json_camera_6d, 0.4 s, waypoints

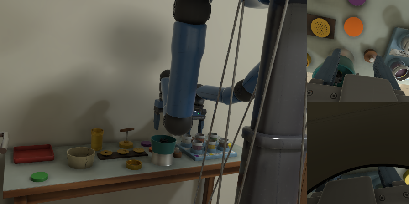R 220 160 1553, -8 98 19, 90 -1 44, 66. L 48 110 1311, -8 96 26, 90 -4 43, 66. Base. Camera 488, 8 -98 -19
{"right": {"position": [0.220, 0.160, 1.553], "rotation": [-0.435, -0.206, 0.876, 0.897, -0.013, 0.443], "gripper": 0.066}, "left": {"position": [0.048, 0.110, 1.311], "rotation": [-0.425, -0.270, 0.864, 0.901, -0.038, 0.432], "gripper": 0.066}, "base": [0.000, 0.000, 0.000]}

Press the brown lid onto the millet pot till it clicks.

{"right": {"position": [0.219, 0.175, 1.556], "rotation": [-0.435, -0.206, 0.876, 0.897, -0.012, 0.443], "gripper": 0.066}, "left": {"position": [0.048, 0.110, 1.311], "rotation": [-0.425, -0.270, 0.864, 0.901, -0.037, 0.432], "gripper": 0.066}, "base": [0.000, 0.000, 0.000]}
